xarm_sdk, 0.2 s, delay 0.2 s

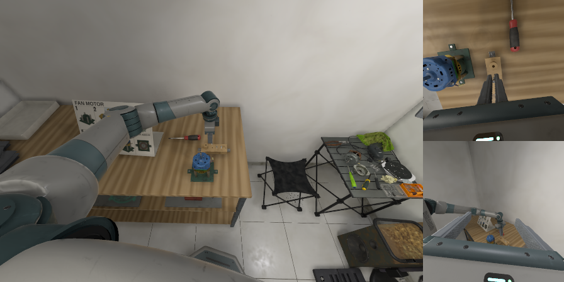R 442 -312 1435, 35 93 -7, 89 -36 -27, 128. L 678 188 950, 1 0 -100, 96 28 0, 8. Base. Head 16 51. Camera 130 20 1644, 61 18 -77, 28 -96 0
right.set_servo_cartesian([442.4, -312.4, 1434.7, -104.4, -73.9, -6.8])
right.set_gripper_position(850)
left.set_servo_cartesian([677.5, 188.0, 950.5, 179.7, 0.2, 106.0])
left.set_gripper_position(53)
base.move(0.0, 0.0, 0.0)
head.move(16.2, 50.6)

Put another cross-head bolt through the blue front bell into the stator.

right.set_servo_cartesian([441.9, -312.0, 1434.9, -104.8, -73.9, -6.4])
left.set_servo_cartesian([611.1, 218.4, 1018.8, 180.0, 0.1, 122.2])
left.set_gripper_position(0)
head.move(16.4, 50.6)
